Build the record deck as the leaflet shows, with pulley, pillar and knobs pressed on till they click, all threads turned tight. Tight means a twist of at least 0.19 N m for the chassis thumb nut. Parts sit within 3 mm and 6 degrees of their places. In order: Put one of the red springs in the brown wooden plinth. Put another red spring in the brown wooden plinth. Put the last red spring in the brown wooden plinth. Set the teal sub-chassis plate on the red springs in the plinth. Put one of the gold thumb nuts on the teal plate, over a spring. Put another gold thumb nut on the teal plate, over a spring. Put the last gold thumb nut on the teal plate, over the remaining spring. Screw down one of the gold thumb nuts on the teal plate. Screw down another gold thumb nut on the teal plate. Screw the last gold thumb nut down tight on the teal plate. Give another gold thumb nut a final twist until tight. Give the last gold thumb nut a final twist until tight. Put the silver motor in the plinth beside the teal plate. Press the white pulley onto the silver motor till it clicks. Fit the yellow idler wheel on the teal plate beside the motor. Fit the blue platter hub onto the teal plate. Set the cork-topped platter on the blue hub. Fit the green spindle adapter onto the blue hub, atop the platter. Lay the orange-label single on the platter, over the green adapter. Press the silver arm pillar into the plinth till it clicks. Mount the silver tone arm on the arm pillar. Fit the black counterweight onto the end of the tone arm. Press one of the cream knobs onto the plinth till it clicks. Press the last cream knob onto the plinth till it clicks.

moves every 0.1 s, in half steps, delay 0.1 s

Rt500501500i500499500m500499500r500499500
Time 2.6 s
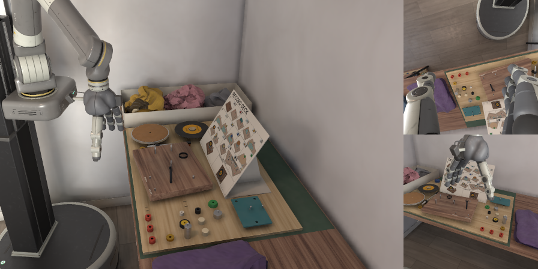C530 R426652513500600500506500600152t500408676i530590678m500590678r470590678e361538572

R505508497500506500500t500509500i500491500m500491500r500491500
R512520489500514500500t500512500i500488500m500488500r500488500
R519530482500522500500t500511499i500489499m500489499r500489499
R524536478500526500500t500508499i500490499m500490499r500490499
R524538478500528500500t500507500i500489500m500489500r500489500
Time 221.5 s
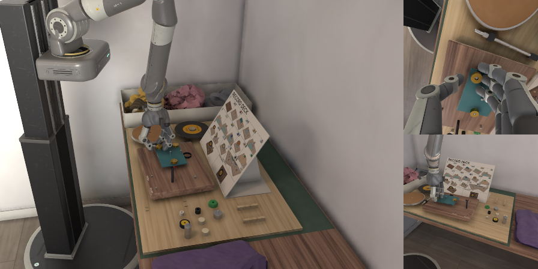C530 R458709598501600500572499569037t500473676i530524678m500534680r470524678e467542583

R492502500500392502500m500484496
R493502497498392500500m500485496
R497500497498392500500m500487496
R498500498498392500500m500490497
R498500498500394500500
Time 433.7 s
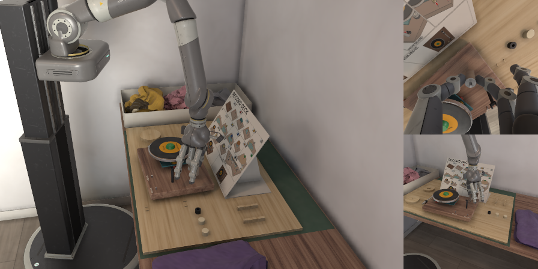C530 R500704555499600496456496410018t500477675i530594676m500519678r470595676e471548594

hold
hold
R500502500
R500506498
R500510498
R500510500
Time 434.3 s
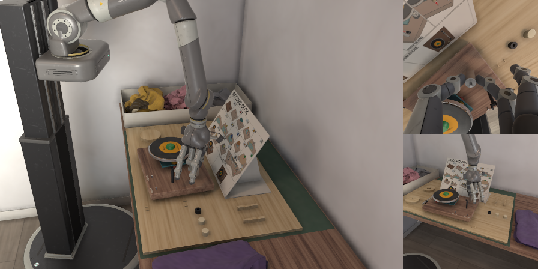C530 R500705555499600496456496410018t500477675i530594676m500519678r470595676e471550594

R500510500
R500510500
R500512500
R500512500
R500510500
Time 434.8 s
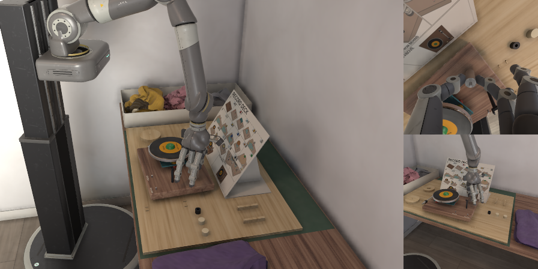C530 R500708555499600496456496410018t500477675i530594676m500519678r470595676e472552593

R500506500
R500504500
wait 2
Rt500519493i500504499m500472488r500503499
Rt500528487m500458477
R500506500t500530485i500502500m500456474r500501500
Ri500498501r500498501
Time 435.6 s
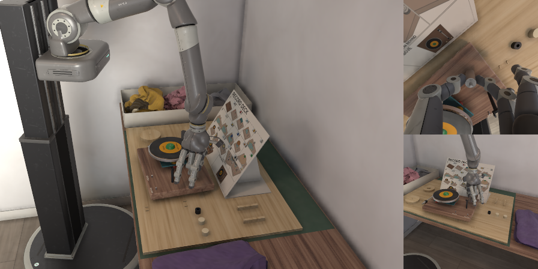C530 R500709555499600496456496410017t500478675i530597675m500518677r470598675e472552593

R500510500t500529486
R500514500m500455474r500498501
R500518500i500499500
R500522500
R500526500
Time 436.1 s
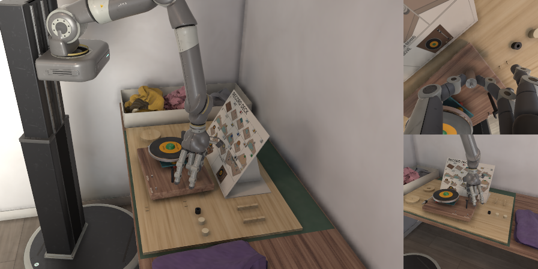C530 R500710555499600496456496410016t500479674i530595676m500519677r470595676e472553593

hold
R502502498
hold
hold
hold
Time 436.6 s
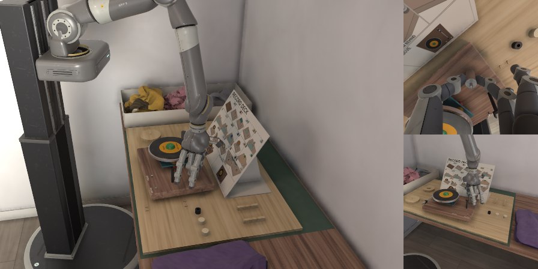C530 R500710555499600496456496410016t500479674i530595676m500519677r470595676e472553593

hold
hold
R500500500
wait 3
Rt500523490m500463481r500499500
Rt500509497m500485495r500499500
Rt500499500m500500501r500501500
Rt500498500m500502500r500501500
Rt500497500m500503500
Rt500497499m500503499
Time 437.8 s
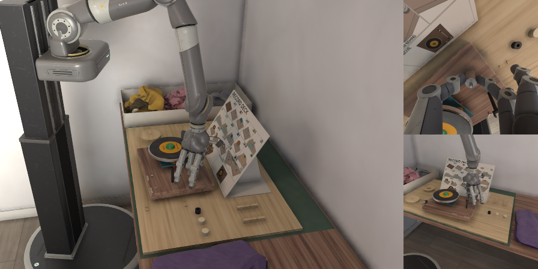C530 R500710555499600496456496410021t500476675i530595676m500521678r470596676e472553593

Rt500497500
Rt500498500i500504498m500503500r500503498
Ri500515492r500516491
R500502500t500498501i500520489m500502501r500517490
Ri500519488m500502500r500518488
R500486498t500498501i500515489r500515489
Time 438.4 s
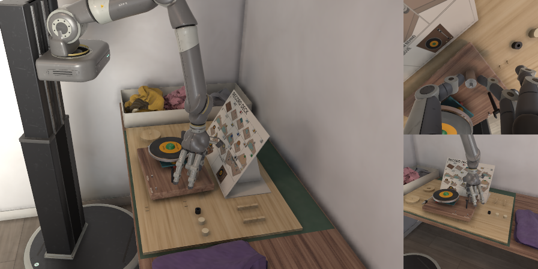C530 R500710555499600496456496410028t500473675i530611668m500525678r470610668e472553593

R500464498i500510492m500501500r500512491
R500446500i500507494r500508494
R500440502
R500456500r500501499
R502478500i500501499
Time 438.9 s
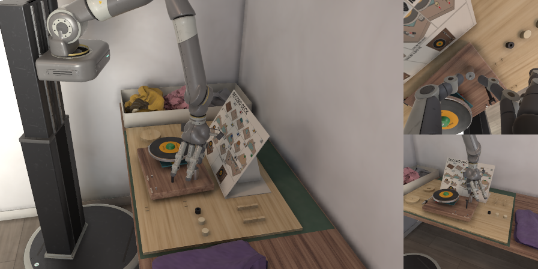C530 R500700555499600496456496410031t500472676i530623658m500526678r470624657e469545596

R500500500
R500510500r500502498
R500510500
R500504500
hold
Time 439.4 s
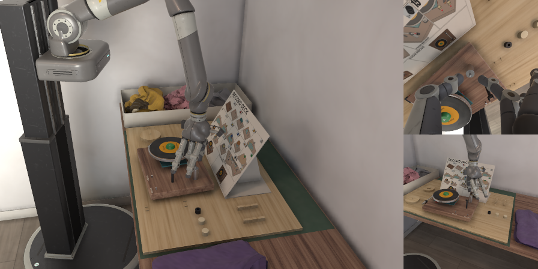C530 R500698555499600496456496410031t500472676i530624657m500526678r470623659e469544596

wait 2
Rt500492503i500496503m500508502r500498501
Rt500472507i500486511m500526505r500488509
Rt500452505i500475517m500549504r500478515
Rt500447499i500471518m500552499r500475514
Ri500478512m500535496r500483508
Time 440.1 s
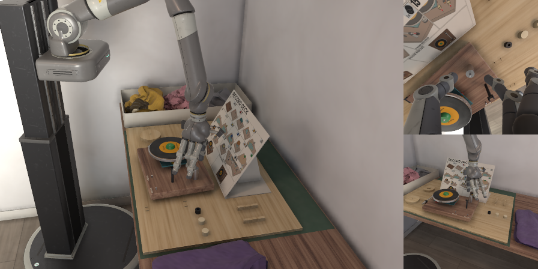C530 R500698555499600496456496410077t500450682i530612666m500551684r470608670e469544596

Rt500475494m500520495
Rt500487495m500509497
Rt500493497
Rt500500498i500496500m500499499r500496500
R495492507500492502500t500510499i500488500m500489500r500488500
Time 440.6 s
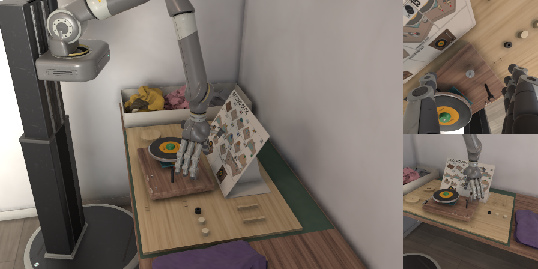C530 R500698555499600496456496410152t500409677i530591678m500590679r470591678e469544596

R490482519500480502500i500489500
R481478537499462504500t500510499i500489499m500490499r500490499
R471480553499446506500t500508499i500489499m500490499r500490499
R467484565498434509500t500507500i500489500m500490500r500489500
R464486569498428511500t500506500i500488500m500488500r500488500
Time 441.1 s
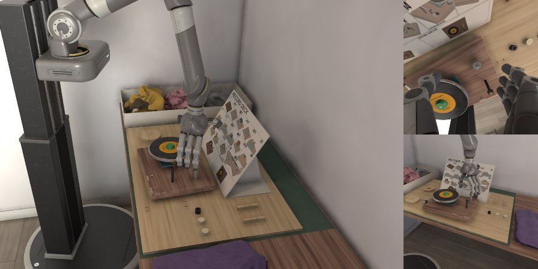C530 R496694562497600495482495402130t500422676i530574678m500575678r470575678e466538599

R462490570496426511500t500507500i500487500m500488500r500488500
R462492572496426509500t500507500i500488500m500489500r500489500
R460496572493428508500t500508500i500488500m500488500r500488500
R460498572493428506500t500509500i500489500m500488500r500488500
R460500572491426506500t500510500i500495500m500495500r500495500
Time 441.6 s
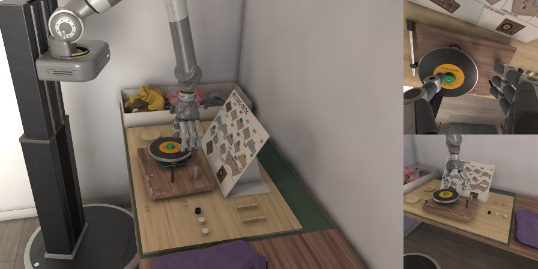C530 R486692581495599488551492414103t500431676i530556678m500558678r470557678e461531612

R462502572491426504500t500510500i500495500m500495500r500495500
R460506572490426502500t500511500m500497500r500497500
R460508570490426502500t500511500
R460512570490428502500t500505500i500496500m500496500r500496500
R460516570492428500500t500501500i500499500m500499500r500499500
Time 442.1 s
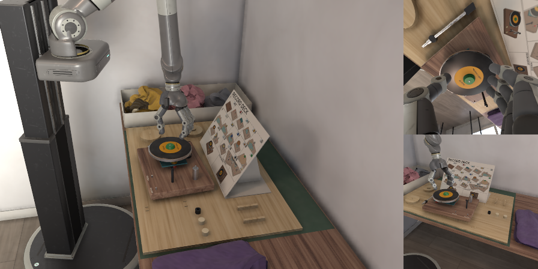C530 R475693601505597478595489470081t500445676i530548678m500549678r470549678e454530635

R460520568491428498500t500504500i500498500m500497500r500497500
R461526564493430495500t500517498i500493499m500492499r500492499
R466532559493438495500t500502500i500499500m500499500r500499500
R471538547495450495500t500499500i500503500m500502500r500503500
R481542533497464497500m500505500
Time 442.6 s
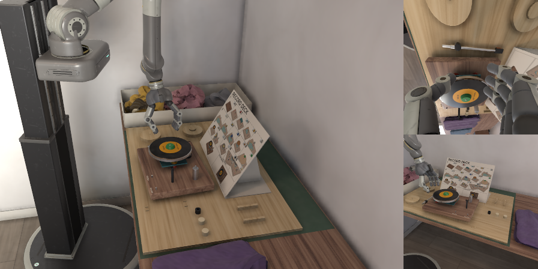C530 R465699619522595479592487536064t500456676i530543678m500543678r470543678e441539662

R486542521498476498500m500503500
R492534512500486498500
R497522505
R500512500
hold
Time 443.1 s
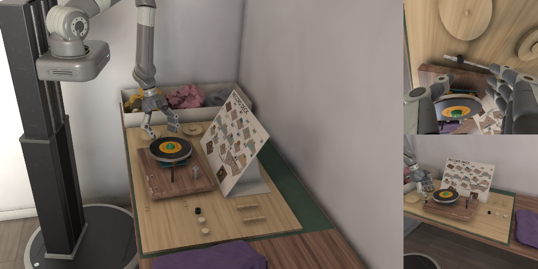C530 R462709625528594482582486555074t500450676i530548678m500548678r470548678e438552673

R500500500
hold
hold
hold
R500520498500498500500
R500540498
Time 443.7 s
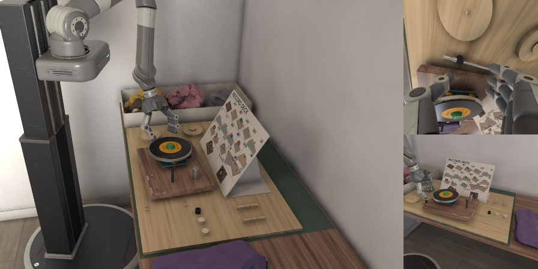C530 R462709625528594482583486555074t500450676i530548678m500548678r470548678e438552673

R500550498
R502548500
R500538500
R500524500
R500512500
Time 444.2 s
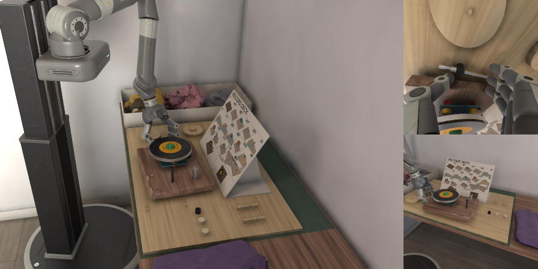C530 R462721625528594482582486555074t500450676i530548678m500548678r470548678e441565676

hold
hold
hold
R506500509
R514500515
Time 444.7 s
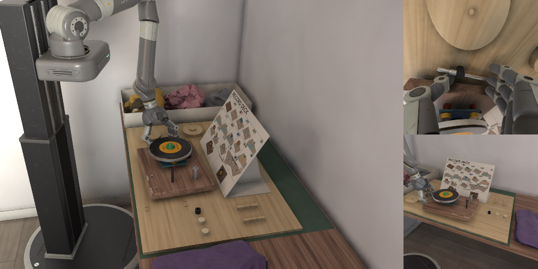C530 R462722625528594483582486555074t500450676i530548678m500548678r470548678e441566676

R517500521
R519500522
R519498520
R519498522
R519500522
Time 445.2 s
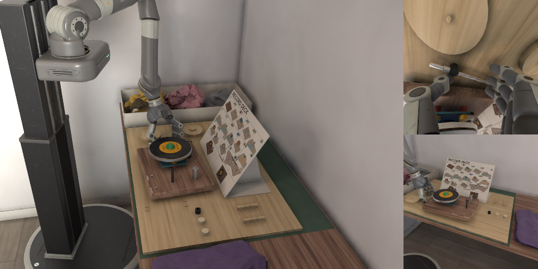C530 R467722631528594483582486555074t500450676i530548678m500548678r470548678e440565676

R519500522
R517500521
R514500519
R511500514
R508498510
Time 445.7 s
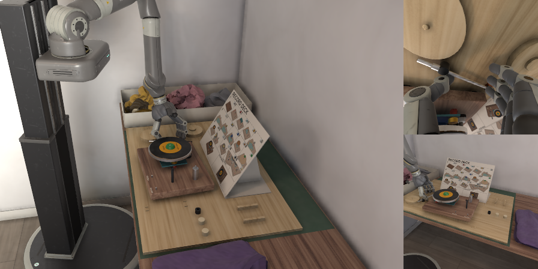C530 R472722636528594483582486555074t500450676i530548678m500548678r470548678e439564677

R506498507
hold
R499498496
R497490495
R497474497
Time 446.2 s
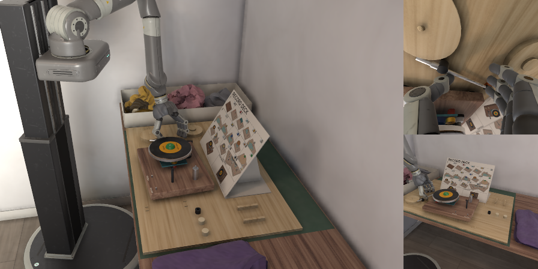C530 R472722637528594483582486555074t500450676i530548678m500548678r470548678e438563677

R498462498
R498464498
R500474500
R500486500
hold
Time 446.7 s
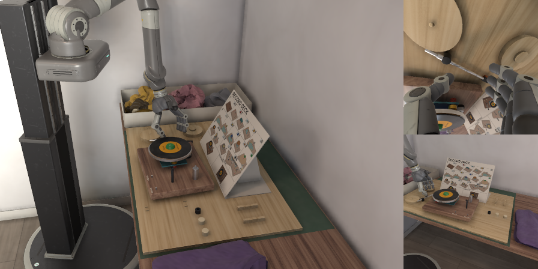C530 R472713637528594483582486555074t500450676i530548678m500548678r470548678e437554675

hold
hold
R498490498500514502500t500508500i500492500m500492500r500492500
R496480499503532503500t500512500i500488500m500488500r500488500
R492480500507554505500t500512500i500488500m500488500r500488500
R487484499510574506500t500512500i500488500m500488500r500488500
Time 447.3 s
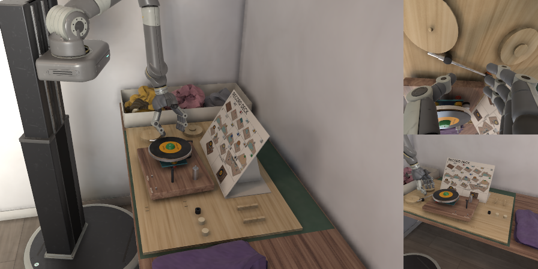C530 R471710637522595479593486534056t500459676i530538678m500538678r470538678e438549672

R485488495510590506500t500513500i500488500m500488500r500488500
R481494496511596506500t500508499i500493500m500494500r500493500
R481496496515598503500t500509497i500496499m500496499r500496499
R482498494515598501500t500504500i500498500m500497500r500497500
R480502492514596497500t500508498i500496499m500496499r500496499
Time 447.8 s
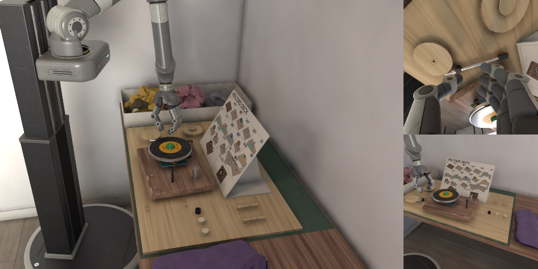C530 R465709635499598482584490446032t500472675i530528677m500528678r470528678e447544660

R478504495513596495500t500517495i500491498m500490498r500490498
R478506495511596494500t500501500i500500501m500499500r500499500
R480508494510594492500t500509497i500495499m500494499r500494499
R480512494508586492500t500492503i500502501m500503501r500503501
R484512493507574492500i500501501m500502501r500502501
